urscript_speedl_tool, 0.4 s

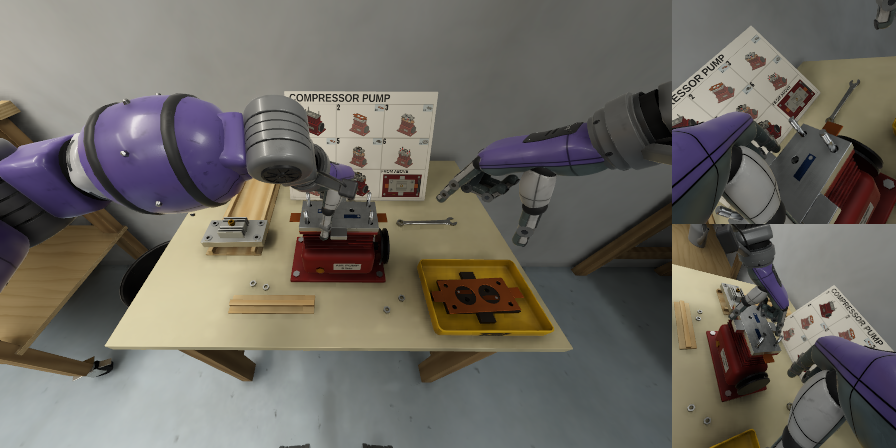R 204 229 225, 0 100 0, -67 0 74, 68, tips 15 -10 124, 15 104 124, 6 43 74, -10 41 66. L 4 311 310, 2 100 1, -44 2 -90, 70, tips 16 10 123, 16 -105 124, 6 -43 73, -10 -41 63. Base. Head 0 48. Camera 477, 0 74 67, 100 0 0

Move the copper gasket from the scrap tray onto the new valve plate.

speedl(in_tool([-0.002, -0.003, 0.005, 0.00, 0.00, 0.02]), a=5) # right
rq_move(74) # right
set_thumb([0.000, 0.000, 0.000]) # right
set_index([0.000, 0.000, 0.000]) # right
set_middle([0.000, 0.000, 0.000]) # right
set_ring([0.000, 0.000, 0.000]) # right
speedl(in_tool([0.000, 0.000, -0.012, 0.00, 0.00, 0.00]), a=5) # left
rq_move(75) # left
set_thumb([0.000, -0.002, 0.000]) # left
set_index([0.000, 0.000, 0.000]) # left
set_middle([0.000, 0.000, 0.000]) # left
set_ring([0.000, 0.000, 0.000]) # left
set_base([0.000, 0.000, 0.000])
set_head([0.00, 0.00])
